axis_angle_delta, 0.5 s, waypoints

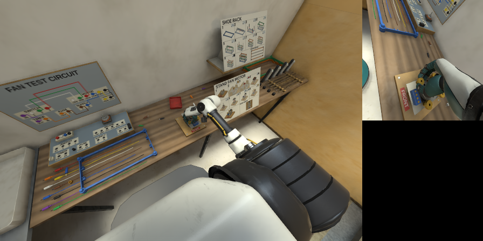R 422 -308 894, -1 -1 -100, 72 70 -1, 15, tips 17 33 124, 24 62 125, 6 63 125, -10 40 65, -21 39 59. Base. Head -29 55. Camera 53 -38 1553, 50 -28 -82, -49 -87 0

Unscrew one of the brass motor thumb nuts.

position: 0.2 -0.1 0.0; rotation: 0.01 0.00 1.00 51.1; gripper: 0.0; thumb: 0.1 2.9 -1.3; index: -0.3 -1.8 -0.6; middle: -0.1 -1.7 -0.7; ring: 0.0 0.0 -0.6; little: 0.2 0.0 -0.5
base: 0.0 0.0 0.0
